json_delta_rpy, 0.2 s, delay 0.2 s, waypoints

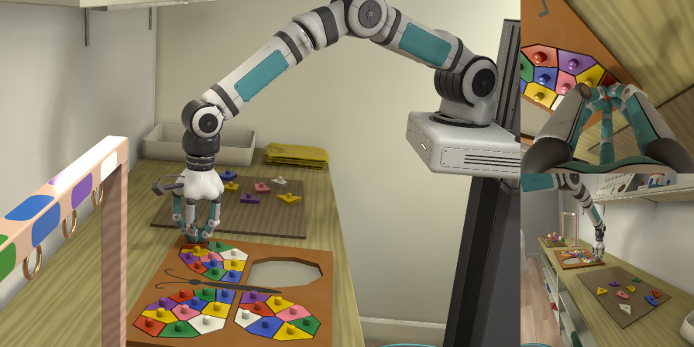R 658 298 805, 1 -1 -100, -20 -98 1, 8, tips 0 -12 146, 11 -4 147, 7 10 147, -7 10 147, -11 -4 147. Base. Camera 493 1521 1313, 3 -96 -28, -100 -5 7

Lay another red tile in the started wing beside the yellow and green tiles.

{"arm": {"position": {"x": 0.7, "y": -0.5, "z": -5.3}, "grip": 0.00, "thumb": {"thumb_x": 0.0, "thumb_y": 12.3, "thumb_z": -7.4}, "index": {"index_x": -20.0, "index_y": 7.1, "index_z": -12.8}, "middle": {"middle_x": -12.3, "middle_y": -16.8, "middle_z": -12.7}, "ring": {"ring_x": 12.6, "ring_y": -15.8, "ring_z": -12.7}, "little": {"little_x": 19.3, "little_y": 6.0, "little_z": -12.6}}, "base": {"forward": -0.4, "left": -0.2, "turn_left": 0.0}}
